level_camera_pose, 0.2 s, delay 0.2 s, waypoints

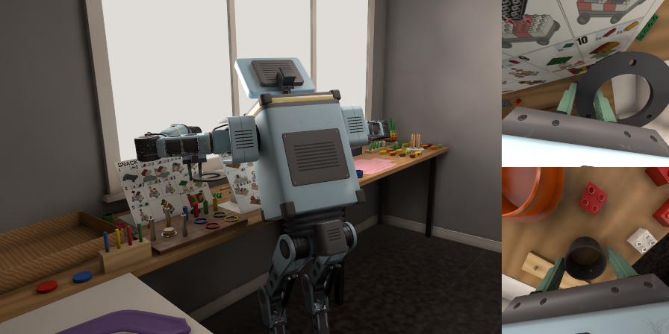R 360 550 1988, 0 100 0, 100 0 3, 76. L -278 430 1710, 1 100 0, 96 -1 26, 33. Base. Camera 584, -1 22 97, 100 4 0
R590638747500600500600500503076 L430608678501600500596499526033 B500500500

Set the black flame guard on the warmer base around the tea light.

R590636747500600500600500503062 L430606677501600501596499527024
